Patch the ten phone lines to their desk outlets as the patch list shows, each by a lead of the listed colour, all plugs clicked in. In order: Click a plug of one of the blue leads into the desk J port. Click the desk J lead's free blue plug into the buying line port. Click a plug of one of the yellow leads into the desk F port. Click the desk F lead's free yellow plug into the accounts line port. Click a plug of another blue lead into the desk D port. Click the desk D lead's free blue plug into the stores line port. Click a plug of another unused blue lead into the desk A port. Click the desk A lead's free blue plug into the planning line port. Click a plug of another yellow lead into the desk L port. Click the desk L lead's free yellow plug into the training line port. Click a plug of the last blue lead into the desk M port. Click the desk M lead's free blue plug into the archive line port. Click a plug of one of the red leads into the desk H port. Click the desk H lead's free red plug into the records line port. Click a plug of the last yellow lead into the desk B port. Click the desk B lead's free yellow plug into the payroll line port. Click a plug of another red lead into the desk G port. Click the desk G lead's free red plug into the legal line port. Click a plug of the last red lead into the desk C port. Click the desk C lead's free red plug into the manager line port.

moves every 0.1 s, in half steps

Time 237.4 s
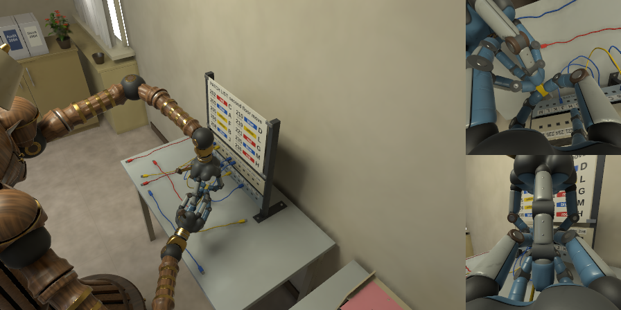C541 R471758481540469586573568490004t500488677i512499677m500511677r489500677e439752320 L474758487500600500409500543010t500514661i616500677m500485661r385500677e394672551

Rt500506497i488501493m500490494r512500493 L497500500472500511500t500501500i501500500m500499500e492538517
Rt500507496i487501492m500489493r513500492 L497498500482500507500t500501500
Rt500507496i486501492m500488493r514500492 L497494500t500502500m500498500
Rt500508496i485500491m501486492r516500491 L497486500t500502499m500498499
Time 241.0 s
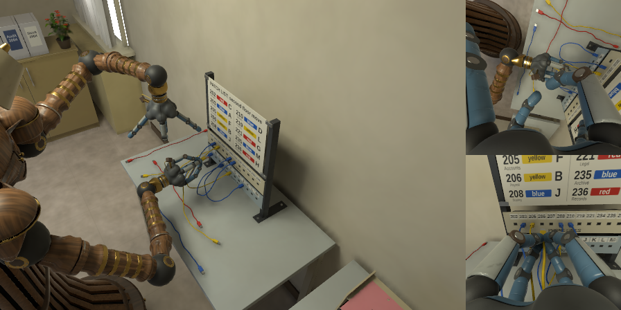C541 R460766539578493562547572449002t500490677i512500678m499511677r490499678e437768396 L429715525500600500483500599020t500520663i645500659m499480662r354500658e343660583

R487566575496504501500e463498585
R489566576493504504500e460494585
R489564574494504506500e459490586
R493558566494504506500e460488579
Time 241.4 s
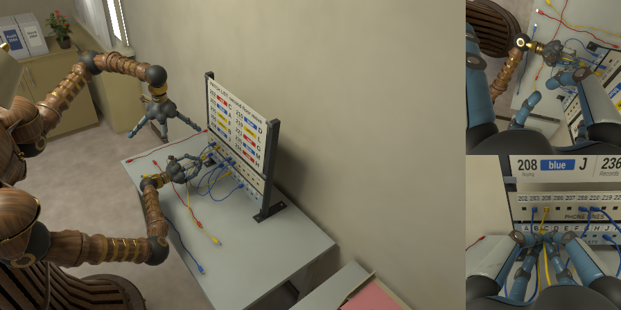C541 R458783558581497558543571444002t500490677i512500678m499511677r490499678e429767415 L428715525500600500483500599020t500520663i645500659m499480662r354500658e343660583

R497550557494504506500e465486569
R506542542e473486552
R518530530e480486537
R523522520e489488525
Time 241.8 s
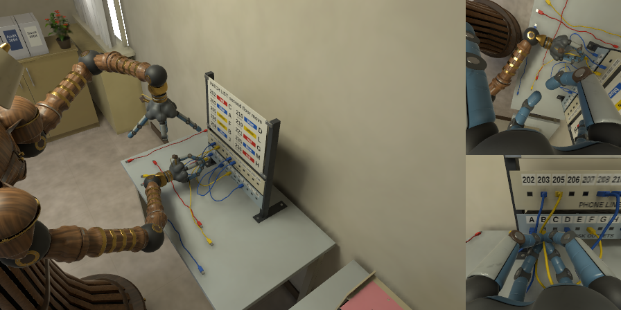C541 R461791567582499557541571442002t500490677i512500678m499511677r490499678e422764427 L429715525500600500483500599020t500520663i645500659m499480662r354500658e343660582

R520516514
R513510507
hold
hold
R499498499
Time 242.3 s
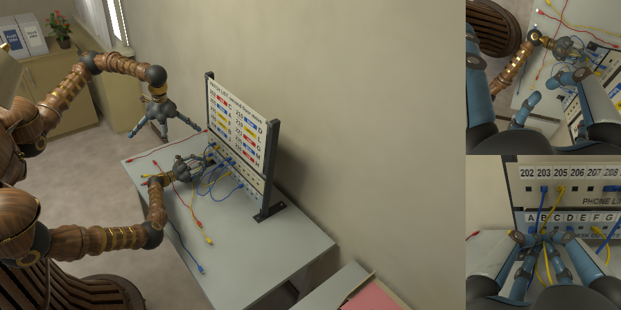C541 R464793568582499557541571442002t500489677i512500678m499511677r490499678e422763429 L429715525500600500483500599020t500520663i645500659m499480662r354500658e343660582

hold
hold
L501498493
hold
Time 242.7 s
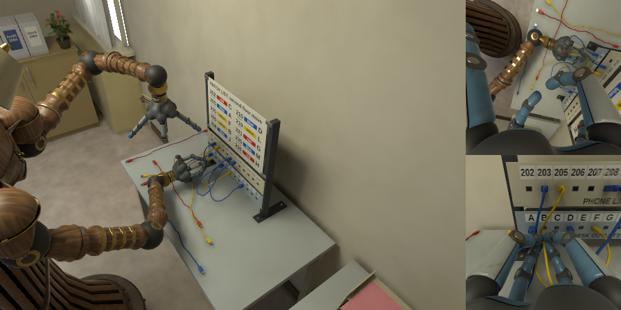C541 R464794569582500557541571442002t500490677i512500678m499511677r490499678e422763430 L429715525500600500483500599020t500520663i645500659m499480662r354500658e344660582

hold
hold
R500498497500502497500
R503500500499502493500
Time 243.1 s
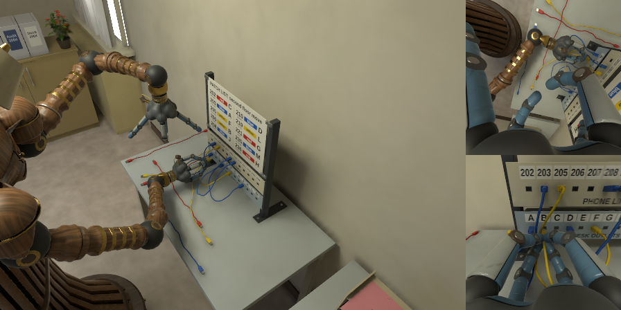C541 R464794568582499557541571442002t500490677i512500678m499511677r490499678e421763430 L429715525500600500483500599020t500520663i645500659m499480662r354500658e344660582

R506500503500504489500
R508500503500506486500 L499498496
R508500503499506484500
R508500503500504486500
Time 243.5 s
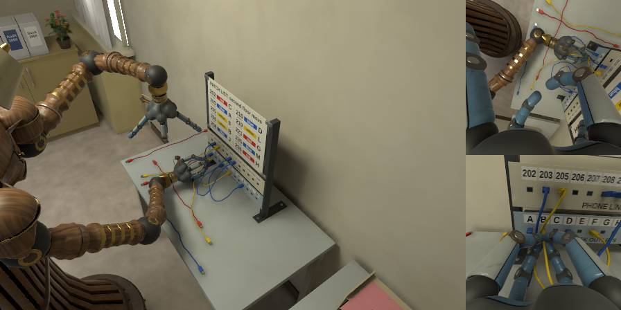C541 R465794569584492554545566440002t500490677i512500678m499511677r490499678e417762435 L429715524500600500483500599020t500520663i645500659m499480662r354500658e344660582

R507498501501502490500
R507498501500502494500
R508498503
R508498503
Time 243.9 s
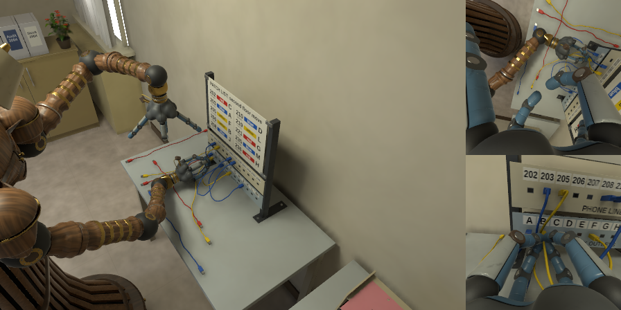C541 R468794571584487553548563439002t500490677i512500678m499511677r490499678e415761438 L429715524500600500483500599020t500520663i645500659m499480662r354500658e344660582

R507498504
R508498506
R511496506
R518496510
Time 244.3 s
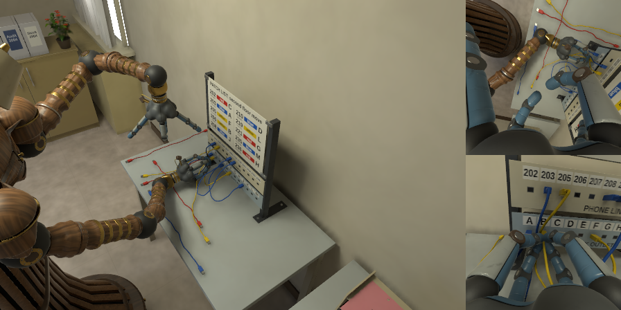C541 R469794572584486552548563439002t500490677i512501678m499511677r490499678e414760440 L428715524500600500483500599020t500520663i645500659m499480662r354500658e344660582

R523496511
R527494513e494480525
hold
R525492511
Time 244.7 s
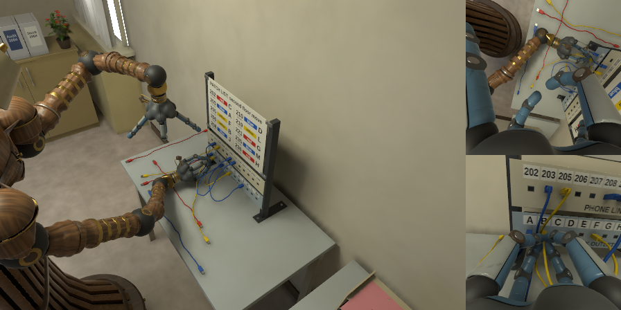C541 R469795572584486552548563439002t500490676i512501677m499511677r490499678e412759442 L428715524500600500483500599020t500520663i645500659m499480662r354500658e344660582

R521492507
R518490504
hold
R517492506
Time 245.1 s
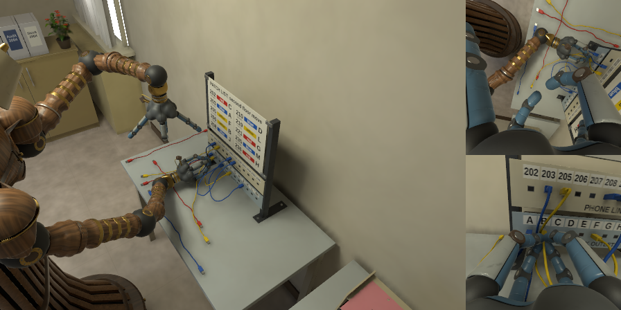C541 R469795572584486552548563439002t500490676i512501677m499511677r490499678e413759441 L429715524500600500483500599020t500520663i645500659m499480662r354500658e344660582

hold
hold
R508496503500500500500
R497498500m501482489r520501487
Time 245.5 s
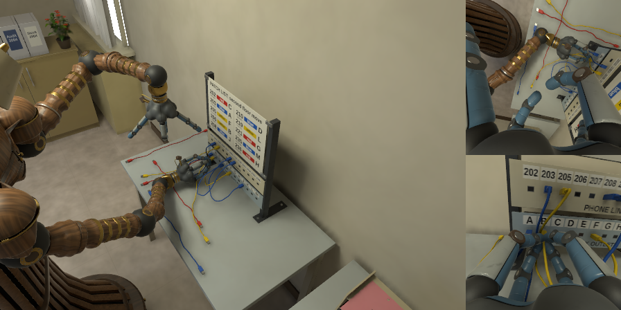C541 R468795572584486552548563439002t500490676i512501677m499511677r490499678e413759441 L429715524500600500483500599020t500520663i645500659m499480662r354500658e344660582

Rt500506496i486499492m501488493r513501491
Rt500497500i499499498m501500499r500501498
Rt500491502i508499501m501509502r490501501
R500496497t500490503i510499502m501511503r489501502
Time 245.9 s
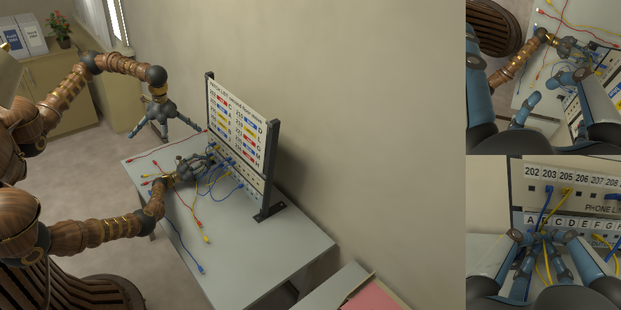C541 R468795572584486552548563439012t500484677i515500677m500515677r485499677e413759441 L429715524500600500483500599020t500520663i645500659m499480662r354500658e344660582

R499496496t500490503m501510503r489501502
Ri504500501m500504501r496500501
Rt500496501i501500500
Rm500499500
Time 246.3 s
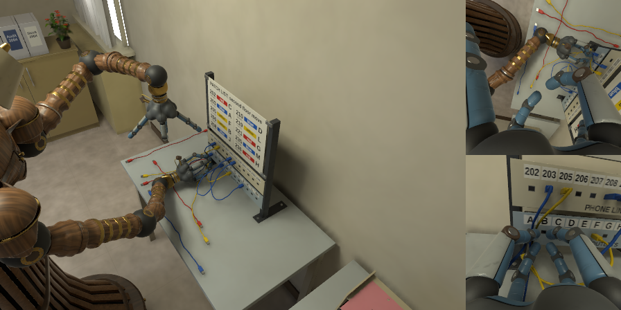C541 R468795572584486552548563439025t500477679i521500679m500521679r479500679e413760441 L429715524500600500483500599020t500520663i645500659m499480662r354500658e344659582

Rt500499501
hold
Rt500501500
hold
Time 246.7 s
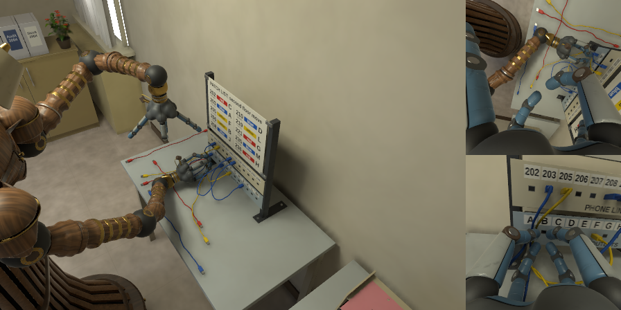C541 R468795572584486552548563439024t500478680i521500679m500521679r479500679e413760441 L429715524500600500483500599020t500520663i645500659m499480662r354500658e344659582

hold
Rt500501500
hold
R500498494t500501500
